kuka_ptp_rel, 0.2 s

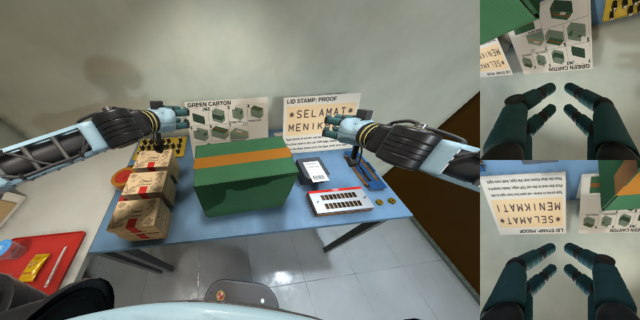R joints 121 75 -122 130 34 -44 -17, 565 -242 370, 89 16 -42, -17 98 1, 12, tips 18 -14 131, 19 14 131, -19 14 131, -19 -13 131. L joints 76 78 -74 130 37 -49 -29, 564 240 372, 89 -15 -42, 17 98 1, 12, tips 19 14 131, 19 -14 131, -19 -14 131, -19 14 131. Torso joints 771. Base. Head 6 49. Camera 130 2 669, 66 7 -75, 10 -100 0

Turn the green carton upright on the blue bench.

R: PTP_REL {A1 0.03, A2 0.05, A3 0.01, A4 0.08, A5 0.00, A6 -0.05, A7 -0.01}
R: GRIP(11.4)
L: PTP_REL {A1 0.01, A2 0.07, A3 0.01, A4 0.08, A5 0.00, A6 0.00, A7 0.02}
L: GRIP(11.9)
SET_base({forward -1.0, left -4.4, turn_left -0.82})
